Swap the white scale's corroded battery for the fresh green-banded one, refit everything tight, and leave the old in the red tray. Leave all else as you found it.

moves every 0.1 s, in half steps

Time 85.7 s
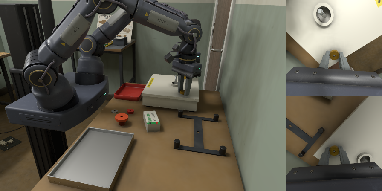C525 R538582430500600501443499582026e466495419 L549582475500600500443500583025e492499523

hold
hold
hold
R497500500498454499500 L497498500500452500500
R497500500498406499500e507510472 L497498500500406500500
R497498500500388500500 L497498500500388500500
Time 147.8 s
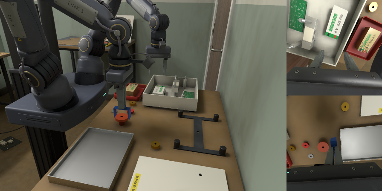C525 R482575390500600500477499403003e413476388 L514577477500600500400500494056e469480525

R549490595e549508494 L492498610500466500500
R549490595 L491498609500466500500
R547490591 L491498606500468500500
R549488595 L491496612500466500500
R548488593 L492498605502468501500
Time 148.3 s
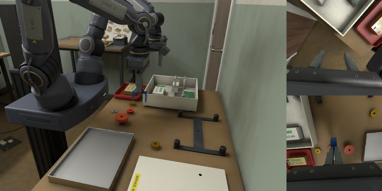C525 R494572413500600500476500403003e428479389 L513577504500600499406500466056e455476539

R548490593 L492502595502472501500
R548492593 L493506575500476500500
R549494595 L495514550501482498500
R549496592 L498514524503492500500
R547498591
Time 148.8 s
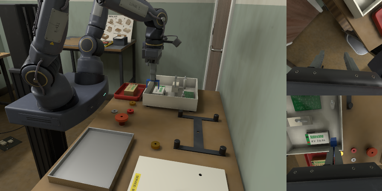C525 R509571441500600500476500403003e447483399 L512579522500600500414500448056e450476543

R542504584 L498500499500500500500
R534514566
R521522543
R509528518
R502522504
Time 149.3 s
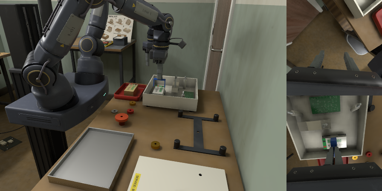C525 R516575454500600500476500403003e458489409 L512580522500600500414500448056e451476543

R498510499
hold
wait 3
R497498497
R495498496 L497498497
hold
